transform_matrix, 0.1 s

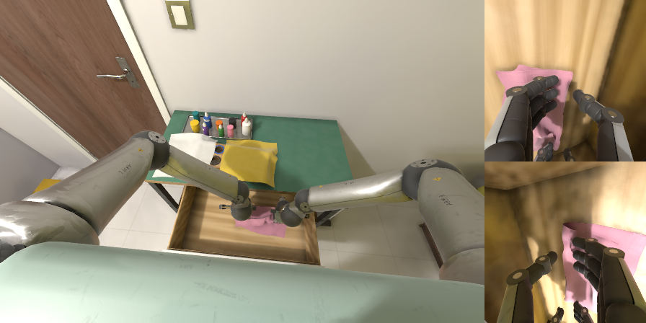R 422 -143 669, 39 0 -92, -92 1 -39, 24, tips 0 -22 145, 23 20 147, 0 20 147, -23 20 147. L 429 24 668, 40 -1 -92, 92 -1 40, 23, tips 0 21 145, 23 -20 146, 0 -19 147, -23 -20 146. Base. Head 5 56. Camera 126 5 1491, 55 5 -83, 9 -100 0
right matrix: -0.009 -0.919 0.394 0.422 -1.000 0.009 -0.002 -0.143 -0.002 -0.394 -0.919 0.669; gripper: 0.024; thumb: 0.000 -0.022 0.145; index: 0.023 0.020 0.147; middle: 0.000 0.020 0.147; ring: -0.023 0.020 0.147
left matrix: 0.012 0.917 0.398 0.429 1.000 -0.008 -0.011 0.024 -0.007 0.398 -0.917 0.668; gripper: 0.023; thumb: 0.000 0.021 0.145; index: 0.023 -0.020 0.146; middle: 0.000 -0.019 0.147; ring: -0.023 -0.020 0.146
base: 0.000 0.000 0.000
head: 0.088 0.977

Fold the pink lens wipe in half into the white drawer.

right matrix: -0.009 -0.926 0.376 0.415 -1.000 0.008 -0.003 -0.143 0.000 -0.376 -0.926 0.683; gripper: 0.027; thumb: 0.000 -0.024 0.145; index: 0.023 0.023 0.147; middle: 0.000 0.023 0.147; ring: -0.023 0.023 0.147
left matrix: 0.012 0.925 0.380 0.420 1.000 -0.008 -0.013 0.025 -0.009 0.380 -0.925 0.681; gripper: 0.027; thumb: 0.000 0.024 0.145; index: 0.023 -0.022 0.146; middle: 0.000 -0.022 0.147; ring: -0.023 -0.023 0.146
